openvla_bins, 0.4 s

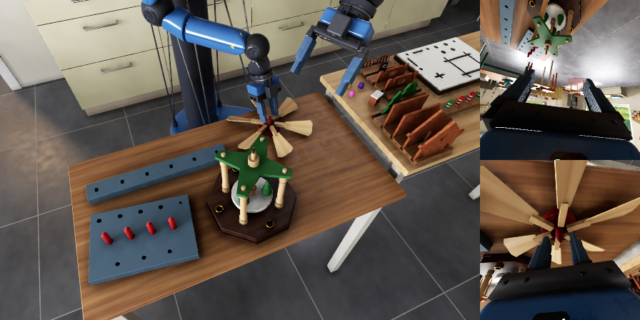R 96 -147 1033, 21 79 58, 79 -49 36, 37. L 158 -164 632, -44 85 29, 75 52 -41, 94. Base. Camera 1512, -1 -61 -79

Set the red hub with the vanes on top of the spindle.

130 136 134 128 128 128 100 128 128 128 128 128 128 255 128 128 128
